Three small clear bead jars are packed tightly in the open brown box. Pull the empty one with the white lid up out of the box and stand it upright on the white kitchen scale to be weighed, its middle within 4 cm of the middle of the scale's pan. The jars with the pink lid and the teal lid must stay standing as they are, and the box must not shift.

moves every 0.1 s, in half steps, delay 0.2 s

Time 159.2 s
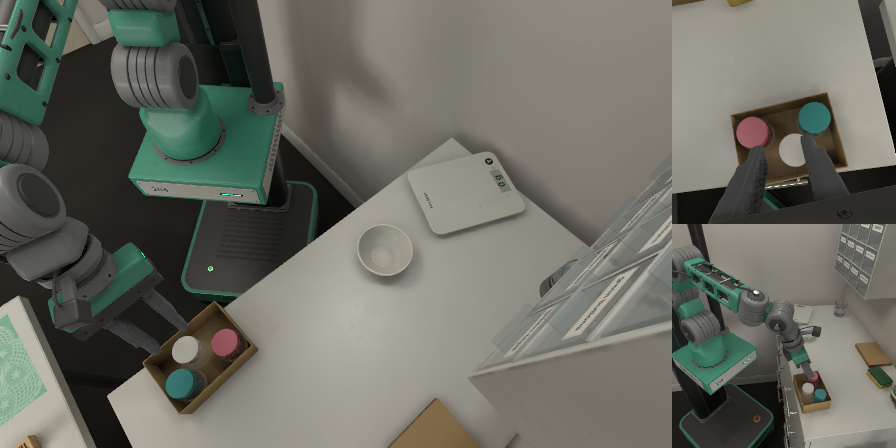C563 R437644270527592473429500429035e414559377

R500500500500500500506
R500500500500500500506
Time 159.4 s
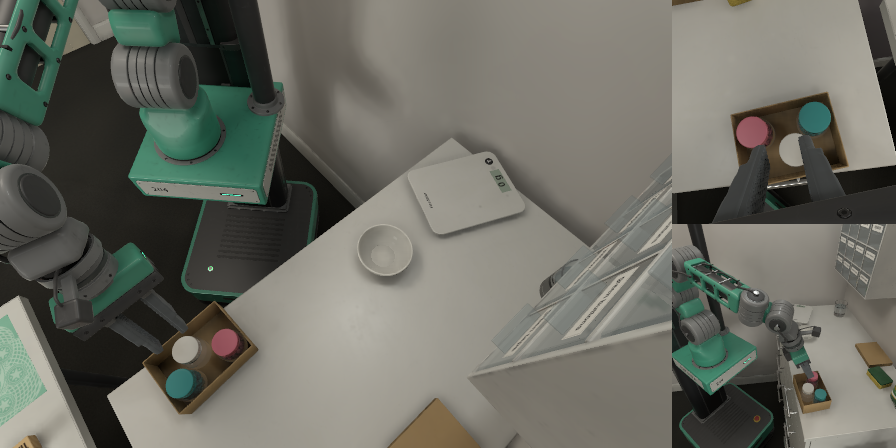C563 R437644270527592473429500429031e414559377

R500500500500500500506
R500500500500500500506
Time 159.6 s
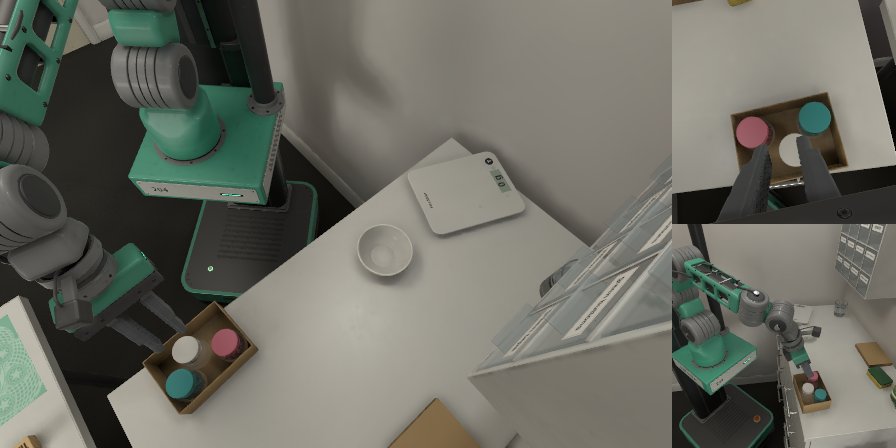C563 R437644270527592473429500429027e414559377

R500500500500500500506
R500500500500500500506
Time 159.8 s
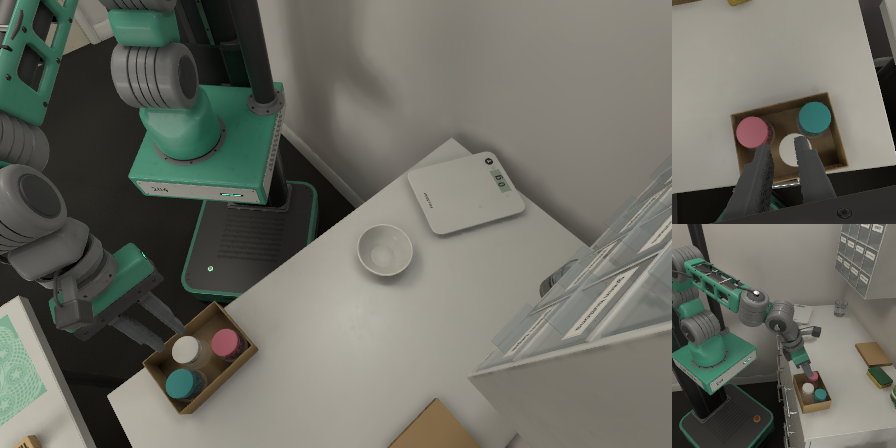C563 R437644270527592473429500429023e414559377

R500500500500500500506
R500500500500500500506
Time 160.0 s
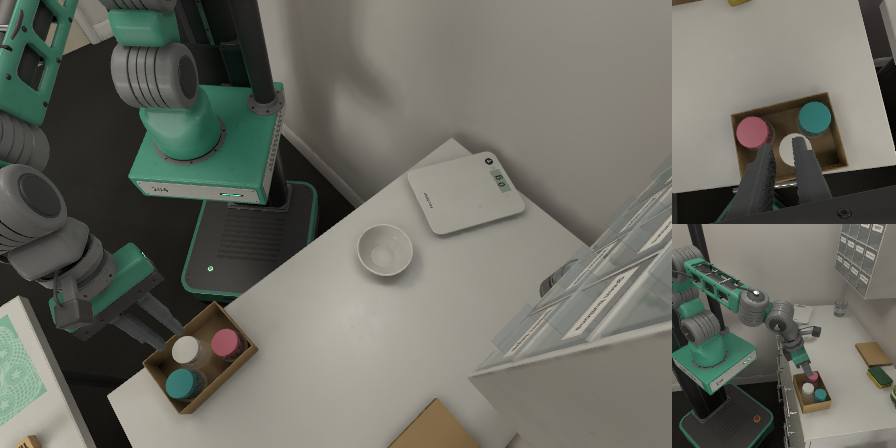C563 R437644270527592473429500429019e414559377

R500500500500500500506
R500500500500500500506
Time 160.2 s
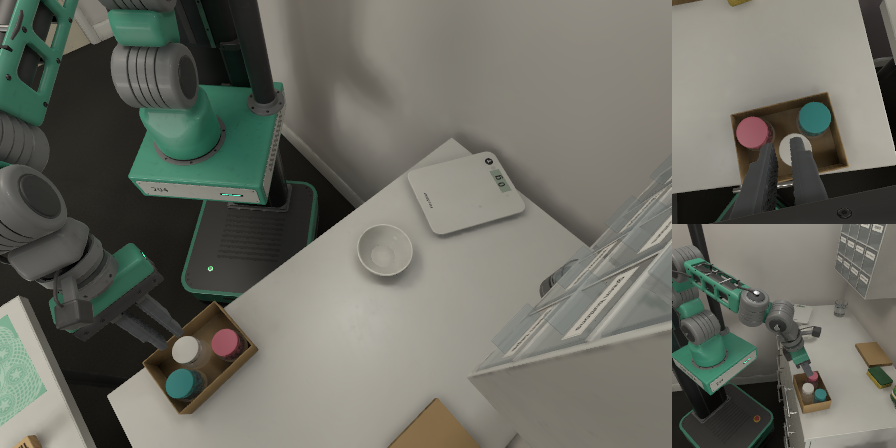C563 R437644270527592473429500429015e414559377

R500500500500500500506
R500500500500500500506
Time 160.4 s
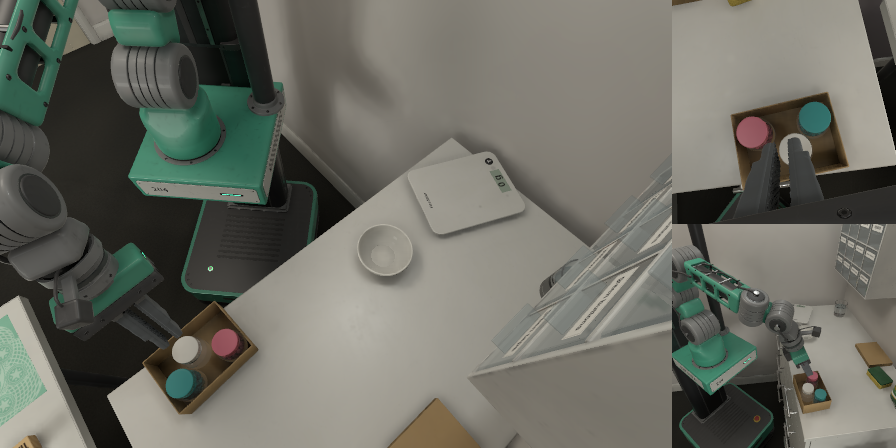C563 R437644270527592473429500429011e414559377

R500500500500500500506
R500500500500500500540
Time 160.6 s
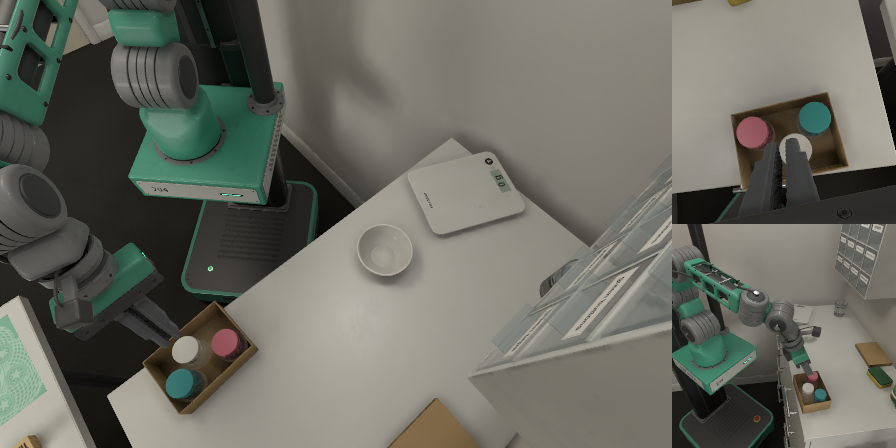C563 R437644270527592473429500429007e414559377

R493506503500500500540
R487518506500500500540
